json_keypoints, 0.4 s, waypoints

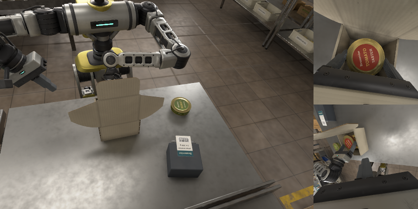R 369 -247 237, 5 52 -85, -8 -85 -52, 0. L 420 -40 95, 52 -5 -85, -9 -100 0, 99. Base. Camera 940 -164 745, -57 34 -75, 39 91 12
{"right": {"points": [362.5, -309.3, 339.3, 369.7, -238.6, 242.2, 368.1, -255.5, 231.7]}, "left": {"points": [358.0, -34.6, 197.5, 414.5, -99.3, 94.8, 425.6, 18.9, 95.1]}, "base": [0.0, 0.0, 0.000]}

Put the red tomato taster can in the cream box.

{"right": {"points": [363.3, -308.7, 338.9, 369.9, -238.3, 241.4, 368.3, -255.3, 231.1]}, "left": {"points": [357.4, -34.8, 158.2, 414.8, -92.8, 55.7, 424.6, 11.7, 55.9]}, "base": [-0.4, 0.0, 0.000]}
